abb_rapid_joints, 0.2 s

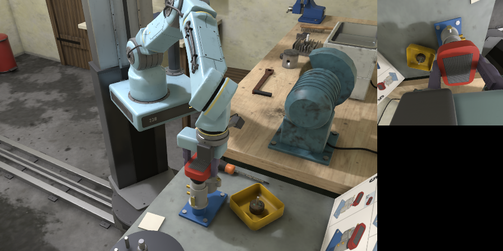R joints 0 51 -27 63 -1 82 12, 694 -137 144, 1 0 -100, -87 -49 -1, 57. Torso joints 526. Base. Camera 1163 -471 652, -72 42 -56, 52 85 -2
MoveAbsJ [-0.4,51.4,-27.0,63.2,-1.2,82.2,11.7], vmax, fine, tool0;
g_MoveTo 57.0;
Set_torso [525.6];
Set_base [0.0,0.0,0.0];

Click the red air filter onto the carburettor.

MoveAbsJ [-0.3,51.5,-27.0,63.1,-1.2,82.2,11.7], vmax, fine, tool0;
g_MoveTo 47.2;
